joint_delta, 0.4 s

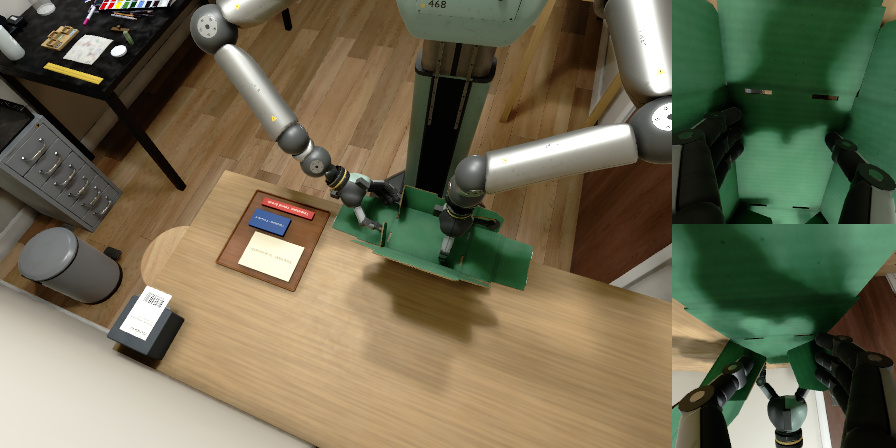R joints 67 57 -116 109 -13 9 -45, 406 -96 866, 6 75 -65, -100 8 0, 72, tips 0 -45 145, 23 44 147, 0 44 146, -23 44 146. L joints 80 21 -115 101 -63 -14 -16, 425 79 840, 0 0 -100, 100 -10 0, 96, tips 0 58 145, 23 -56 146, 0 -56 147, -23 -56 147. Torso joints 834. Base. Camera 915 12 1774, -43 -22 -88, -29 95 -9

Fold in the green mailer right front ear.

R505443500491504475528500t500500500i500500500m500500500r500500501 L489498493496513485497504t500504500i500498500m500499500r500500500 T499 B500500500
